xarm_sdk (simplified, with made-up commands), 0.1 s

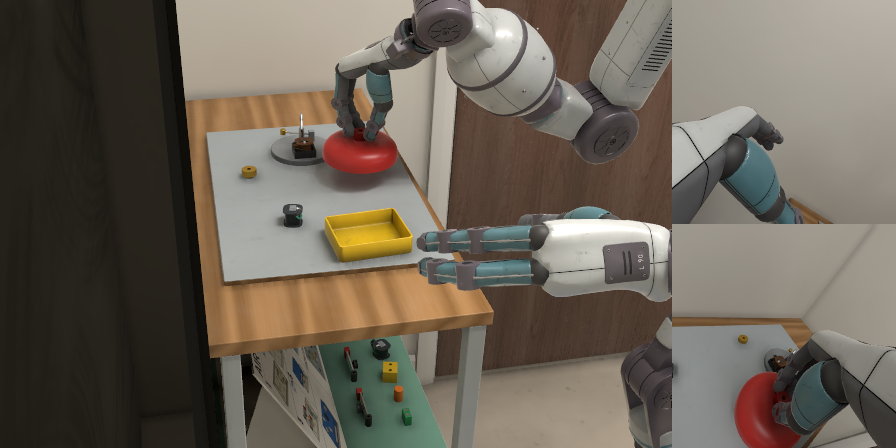R 549 -339 103, 3 -4 -100, 49 -87 5, 13, tips 22 41 153, 34 74 155, 9 74 154. L 627 240 243, 38 -86 -33, -92 -35 -16, 119, tips 21 13 152, 30 -130 154, 6 -130 154. Base. Camera 992 884 684, -27 -82 -51, -95 31 0
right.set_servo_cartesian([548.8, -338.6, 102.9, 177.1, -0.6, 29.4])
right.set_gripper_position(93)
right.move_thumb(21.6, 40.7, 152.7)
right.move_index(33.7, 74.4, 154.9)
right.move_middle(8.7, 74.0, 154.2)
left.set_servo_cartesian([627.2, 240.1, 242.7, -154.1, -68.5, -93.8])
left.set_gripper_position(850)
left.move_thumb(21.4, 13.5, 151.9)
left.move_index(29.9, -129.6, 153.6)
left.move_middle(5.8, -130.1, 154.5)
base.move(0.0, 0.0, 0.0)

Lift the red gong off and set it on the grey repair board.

right.set_servo_cartesian([547.9, -337.4, 74.9, 177.4, -0.2, 26.9])
right.set_gripper_position(0)
right.move_thumb(21.6, 45.7, 151.7)
right.move_index(32.7, 69.6, 153.6)
right.move_middle(8.7, 71.0, 153.2)
left.set_servo_cartesian([627.0, 240.0, 242.5, -154.1, -68.5, -93.8])
base.move(0.0, 0.1, 0.0)
